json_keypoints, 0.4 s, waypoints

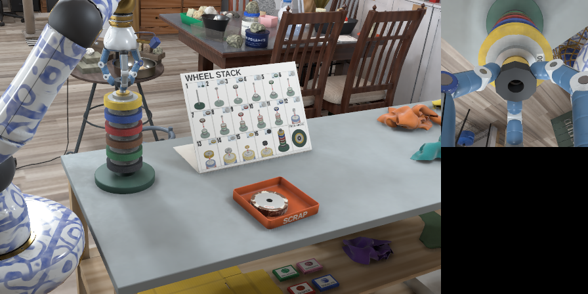R 271 387 291, -1 0 -100, -69 -72 1, 36, tips 0 -25 146, 24 14 146, -21 13 145. Base. Camera 477 -881 732, 4 90 -44, 100 -2 6
{"arm": {"points": [271.7, 387.0, 410.9, 290.0, 406.7, 290.7, 251.5, 366.7, 291.1], "thumb": [0.0, -25.1, 145.6], "index": [23.8, 13.7, 145.7], "middle": [-21.3, 12.6, 145.4]}, "base": [0.0, 0.0, 0.000]}

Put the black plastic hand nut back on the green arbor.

{"arm": {"points": [273.7, 386.8, 404.5, 292.3, 390.8, 284.3, 252.5, 383.2, 284.7], "thumb": [0.0, -9.1, 138.6], "index": [1.0, 1.4, 133.7], "middle": [-1.8, 1.9, 135.4]}, "base": [0.0, 0.1, 0.000]}
